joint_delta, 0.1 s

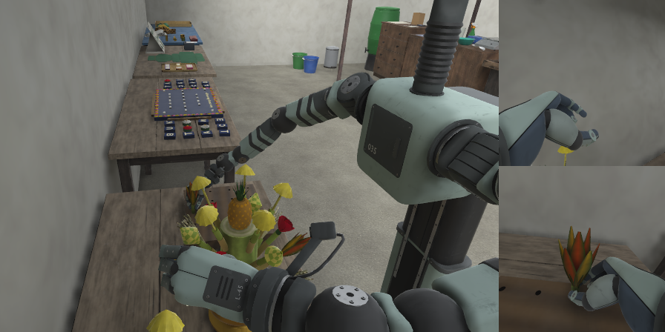R joints 42 55 83 39 -20 -31 -36, 523 -459 765, 25 64 -73, 93 -36 0, 2, tips 13 28 104, 13 49 105, 6 37 60, -8 34 54. L joints 125 67 42 85 -15 -28 -32, 610 292 1213, 27 -82 -50, -87 2 -50, 16, tips 13 -19 104, 13 -59 105, 6 -36 62, -9 -33 55. Torso joints 798. Base. Camera 626 618 1513, -25 -85 -47, -96 26 3

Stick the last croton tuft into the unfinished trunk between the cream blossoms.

R526535480561509525496498t501510497i502492497m500500497r500500498 L501501500501500500500501t500500500i500499500m500500500r500500499 B500500500
